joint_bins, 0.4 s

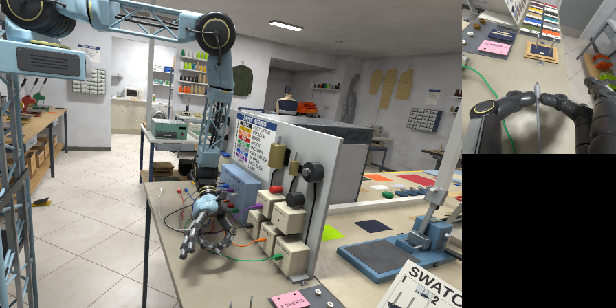R joints 22 86 8 99 73 -60 81, 534 -337 88, -7 -77 -63, -99 -3 15, 5, tips 0 -17 159, 30 94 176, 0 11 160, -30 95 176. Torso joints 946. Base. Camera 230 -982 565, 43 87 -24, 90 -41 11

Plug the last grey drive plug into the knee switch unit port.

122 114 114 155 68 131 141 0 128 130 127 128 128 128 128 127 127 128 128 128 128 128 128 128
